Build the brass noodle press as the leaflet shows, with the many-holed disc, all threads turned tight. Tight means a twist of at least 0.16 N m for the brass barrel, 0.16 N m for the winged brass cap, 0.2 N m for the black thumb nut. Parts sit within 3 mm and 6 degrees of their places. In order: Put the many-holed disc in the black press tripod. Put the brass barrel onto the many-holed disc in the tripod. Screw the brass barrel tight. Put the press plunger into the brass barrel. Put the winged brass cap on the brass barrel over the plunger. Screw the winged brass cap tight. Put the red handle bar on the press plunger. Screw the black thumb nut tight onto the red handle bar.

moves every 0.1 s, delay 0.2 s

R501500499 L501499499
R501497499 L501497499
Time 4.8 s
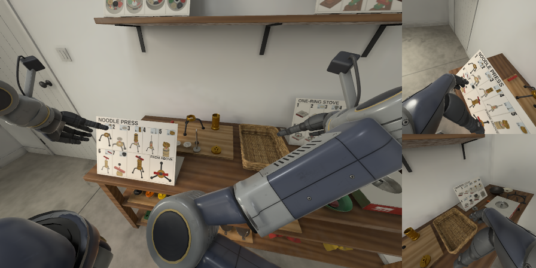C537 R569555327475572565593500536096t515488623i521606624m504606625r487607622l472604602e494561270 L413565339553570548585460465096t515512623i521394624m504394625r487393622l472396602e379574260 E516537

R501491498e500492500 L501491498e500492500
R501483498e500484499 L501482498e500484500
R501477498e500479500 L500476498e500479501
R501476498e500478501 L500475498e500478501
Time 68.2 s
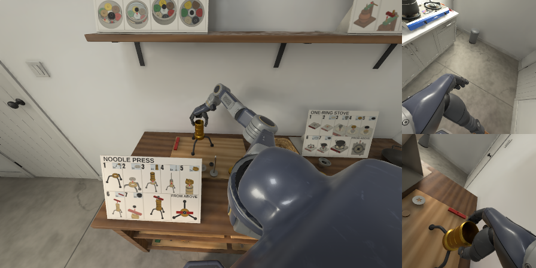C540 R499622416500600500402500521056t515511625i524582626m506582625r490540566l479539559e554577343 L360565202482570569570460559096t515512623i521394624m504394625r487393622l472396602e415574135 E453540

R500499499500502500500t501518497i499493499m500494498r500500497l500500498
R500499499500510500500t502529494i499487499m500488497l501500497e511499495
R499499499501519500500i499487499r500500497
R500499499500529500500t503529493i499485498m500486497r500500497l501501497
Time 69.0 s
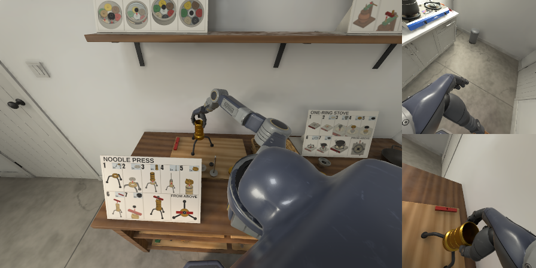C540 R498622416501600500424501565047t514516624i525578625m506577625r490540561l479540555e563577339 L360565202482570569570460559096t515512623i521394624m504394625r487393622l472396602e415574135 E453540

R499499499500540500500r500501497l500501498
R499499499499541500500
R499499500499544500500
R499499500500547499500t505530493r499501499l500501499e468490516
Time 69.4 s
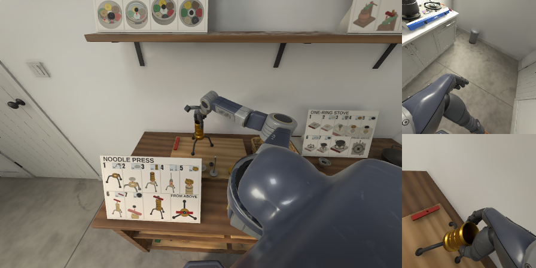C540 R498622415500600500475501597047t514516624i525578625m506577625r491540558l479540552e565571338 L360564202482570569570460559096t515512623i521394624m504394625r487393622l472396602e415574135 E453540

R500499500500548499500
R499499500499548500500
R500499500499548500500t506530493r500501499l500501499e450498514
R500499500499547499500
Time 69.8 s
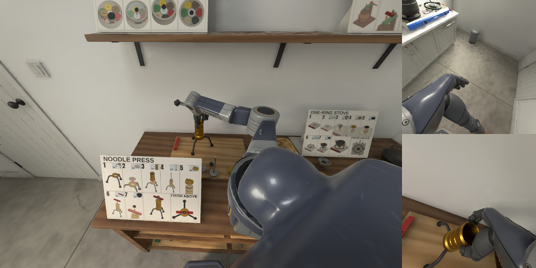C540 R498622416499600499542501591047t513515624i525577625m506577625r490541557l479541551e553568344 L360564202482570569570460559096t515512623i521394624m504394625r487393622l472396602e415574135 E453540

R500500500499539499500
R500500499499529500500
R501500499500516500500
R501500499500506500500
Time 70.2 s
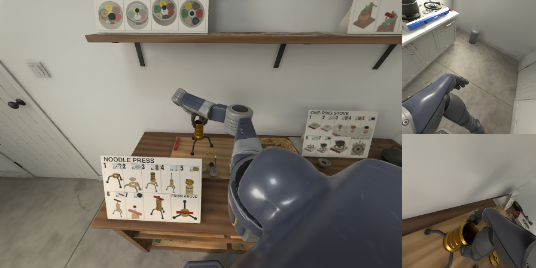C540 R498622416499600499587501549047t514515624i525577625m506577625r490542556l478542551e534569349 L360565202482570569570460559096t515512623i521394624m504394625r487393622l472396602e416574135 E453540

hold
hold
Rt505523495i498489498m500490497r500501500
R501500500499499500500t502508499i499496499m500497499
R501500500499495500500t500499500i500501500m500501500r500499500
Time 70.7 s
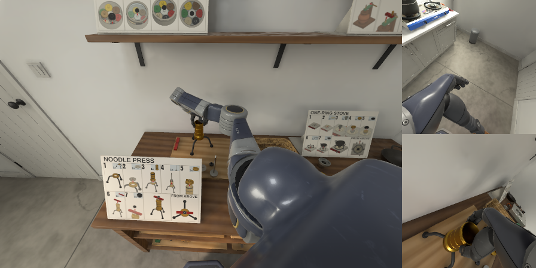C540 R498622416499600500591501541047t514515624i525578625m506577625r490542556l478542551e529569349 L361565202482570569570460559096t515512623i521394624m504394625r487393622l472396602e416574135 E453540

R501500500499487500500t500498500i500502500m500502500r500499500e513497500
R501499500499472500500t500497500i501503500m500503500
R502499499500459500500t500497500i500504500m500503500e546498494
R502499498500453500500t500497500m500503500
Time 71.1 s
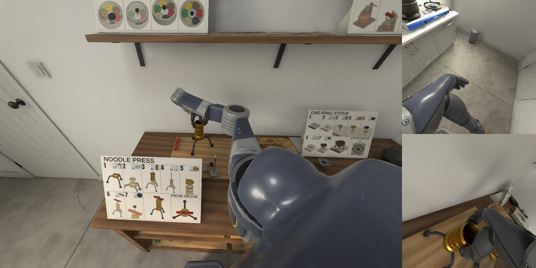C540 R498622416499600500589501546050t514514624i524579625m506579625r490542556l478542551e532568349 L360565202482570569570460559096t515512623i521394624m504394625r487393622l472396602e416574135 E453540

R502500498500451500500i500501500m500501500e547500487
R501500499500451501500r500499502l500499501
R501500499500452501500t501501500r500499506l501498505
R501499499500454501500i499500500r500499505l500498504e528508486
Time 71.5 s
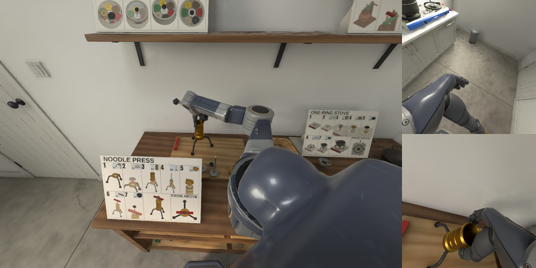C540 R498622416501600499537500593058t514510624i524582625m506582625r490542556l478542550e552568345 L361564202482570569570460559096t515512623i521394624m504394625r487393622l472396602e415574135 E453540

R501499500500457501500l501498506e520503489
R501499500500460501500r500500502l500499504
R501499500500461501500t500501500r500500502l500500504
R501499500500461501500r500500502l500500502
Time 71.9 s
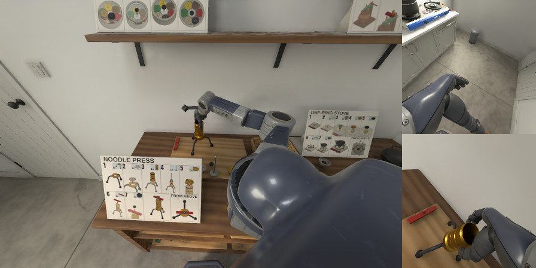C540 R498622415501600499469501595057t515511624i524582625m506582625r490540561l478540555e565570339 L360565202482570569570460559096t515512623i521394624m504394625r487393622l472396602e415574135 E453540

R501500500500460500500r500500502
R501500499500459500500r500500502e480506509
R500500499501463501500r500500502
R501499499501469500500
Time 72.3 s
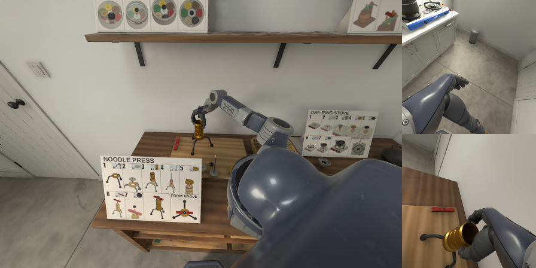C540 R498622416500600499426501567056t515511624i524582625m506582625r490540563l478539559e563577339 L360565202482570569570460559096t515512623i521394624m504394625r487393622l472396602e415574135 E453540

R501499498500480500500
R500498499500492500500
hold
hold
